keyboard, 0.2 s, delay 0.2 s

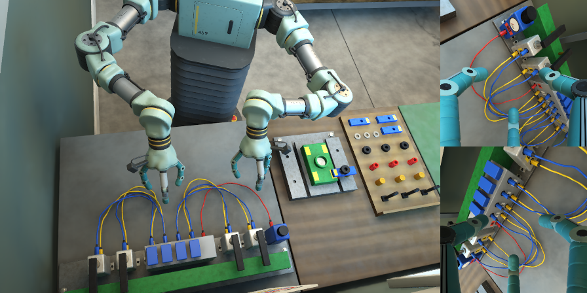R -42 915 287, 10 82 -56, -15 57 81, 81, tips 0 -48 147, 42 24 146, -42 24 147. L 227 915 337, 10 82 -56, 15 -57 -81, 81, tips 0 49 147, 42 -25 147, -42 -24 147. Base. Camera 1134, 12 90 43, 99 -13 0

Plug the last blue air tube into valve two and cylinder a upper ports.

esc
